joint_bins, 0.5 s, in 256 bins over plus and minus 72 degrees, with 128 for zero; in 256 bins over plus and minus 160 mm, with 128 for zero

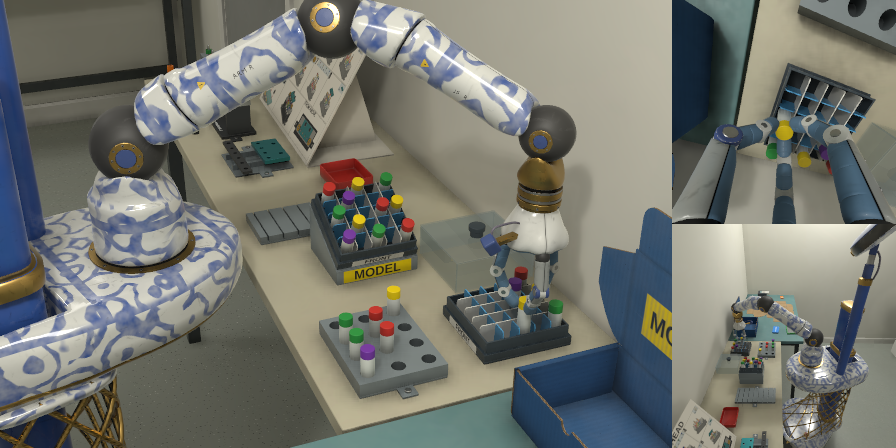R joints 30 55 -31 69 25 64 -123, 444 -428 83, -5 0 -100, 48 88 -2, 15, tips 0 -15 147, 14 8 147, -13 8 146. Torso joints 525. Base. Camera -450 -1193 818, 52 71 -47, 80 -60 -2

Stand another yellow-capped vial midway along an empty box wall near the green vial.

128 130 129 129 128 125 128 0 128 128 128 128 128 128 128 128 128 128 128 128 128
